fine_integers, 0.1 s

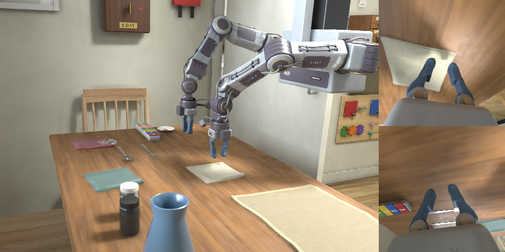R 429 -236 84, 0 0 -100, -7 100 0, 25. L 392 -29 44, 0 0 -100, -100 -8 0, 25. Base. Camera 993 1073 463, -39 -89 -25, -92 39 3
42895,-23567,8408,-1133,31385,-44,2463,39249,-2917,4432,23031,-21343,-4,2501,0,0,0

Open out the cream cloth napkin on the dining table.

42881,-23579,8414,-1128,31384,-42,2463,39318,-2910,3432,23014,-21360,4,2501,-17,27,1
